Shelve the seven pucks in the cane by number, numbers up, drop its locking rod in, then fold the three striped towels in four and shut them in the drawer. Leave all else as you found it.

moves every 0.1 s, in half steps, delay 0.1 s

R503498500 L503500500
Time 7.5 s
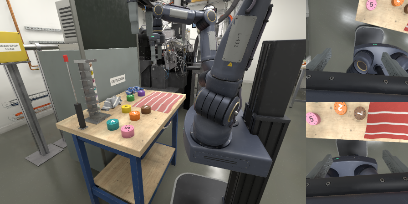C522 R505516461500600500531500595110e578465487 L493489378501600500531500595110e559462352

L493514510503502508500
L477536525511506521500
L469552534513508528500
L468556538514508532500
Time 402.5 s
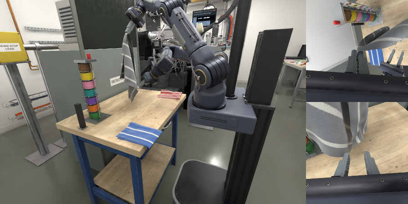C522 R481555477445560559573500569031e527505518 L462479484452577457558564550002e523460443

R478502509497520497500e499478475
R487498505499512499500e499488486
R497498500500502500503e500496497
R503498500500500500503
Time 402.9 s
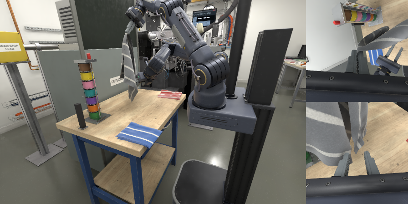C522 R476555479454562564581500558031e526500513 L462479484452577457558564551002e523460443

R503498500500500500503
R503498500500500500503
R501500499500500500503
R501500499500500500495
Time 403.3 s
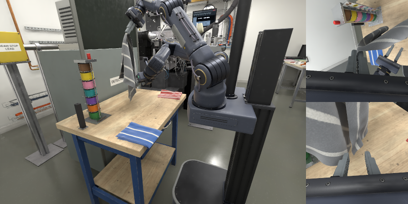C522 R476555479454562564581500558034e526500513 L462479484452577457558564550002e523460442

hold
R503498500
hold
hold
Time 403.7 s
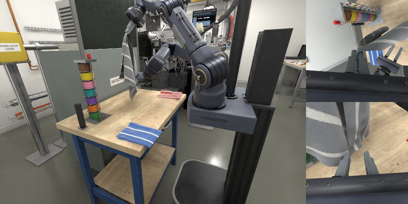C522 R476556479454562564581500558029e526500513 L462479484452577457558564550002e523460442

hold
hold
hold
hold
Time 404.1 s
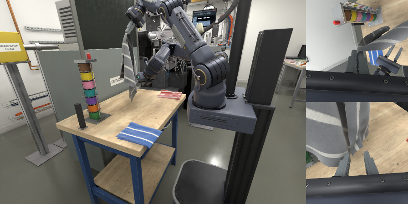C522 R476556479454562564581500558029e526500513 L462479484452577457558564550002e523460442

hold
hold
hold
hold
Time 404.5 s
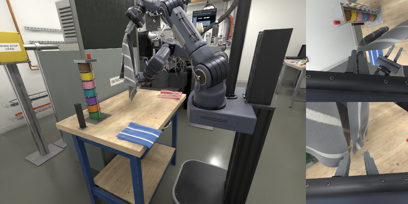C522 R476556479454562564581500558029e526500513 L462479484452577457558564550002e523460442

hold
hold
hold
hold
hold
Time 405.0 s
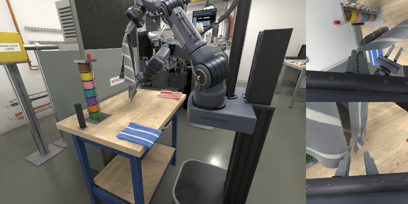C522 R476556479454562564581500558029e526500513 L462479484452577457558564550002e523460442

hold
hold
hold
hold
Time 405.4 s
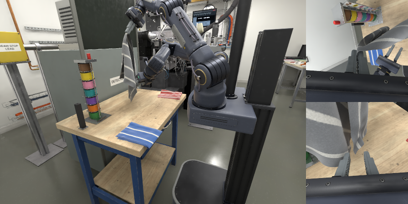C522 R476556479454562564581500558029e526500513 L462479484452577457558564550002e523460442

R497504506
R493510510e503494503
R492514514e504490504
R493512513e504490504
R493512513e503492503
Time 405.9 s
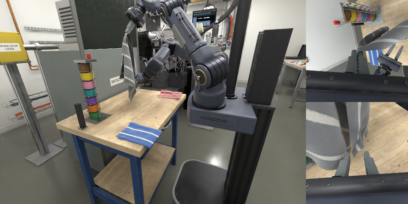C522 R475558481454562564581500558029e527499514 L462479484452577457558564550002e523460442

R492512512e503492500
R492512512e503492500
R493512513e503494503
R493514513
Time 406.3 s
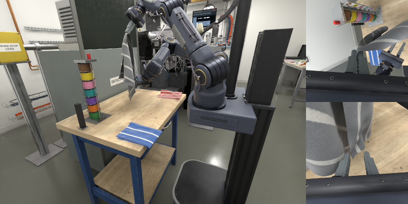C522 R473561484454562564581500558029e528497514 L462479484452577457558564550002e523460442

R493512513
R496508507
hold
hold
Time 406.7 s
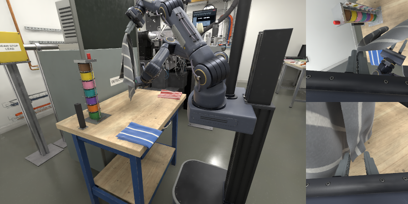C522 R471563486454562564581500558029e528498515 L462479484452577457558564550002e523460442

hold
hold
hold
hold
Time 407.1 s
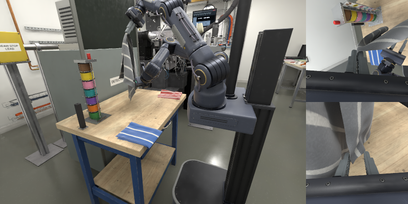C522 R471564486454562564581500558029e528498515 L462479484452577457558564550002e523460442

R503498500500500500471
hold
hold
hold
hold
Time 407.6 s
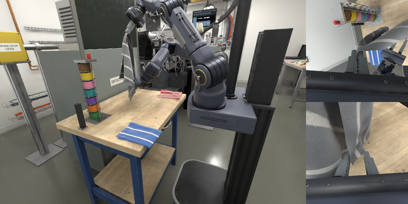C522 R471563486454562564581500558025e528498515 L462479484452577457558564550002e523460442

hold
hold
hold
hold
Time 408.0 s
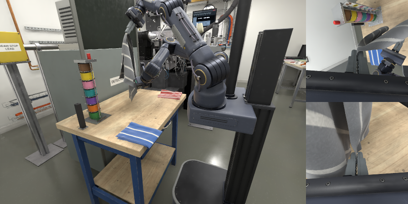C522 R471563486454562564581500558002e528498515 L462479484452577457558564550002e523460442

hold
hold
hold
hold
